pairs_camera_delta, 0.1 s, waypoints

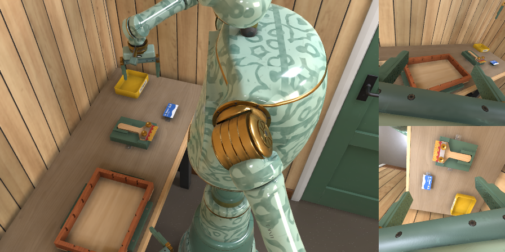R -180 -193 1415, 0 66 75, -99 10 -9, 110. L -150 331 1049, -63 -48 61, 77 -50 40, 110. Base. Camera 2138, 1 -66 -75

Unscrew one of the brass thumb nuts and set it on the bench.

R: position x=+0 y=+8 z=+9 rotation rx=+0.1 ry=-0.4 rz=+0.0 | L: position x=+0 y=+0 z=+0 | base forward=+1 left=+0 turn_left=+0.1
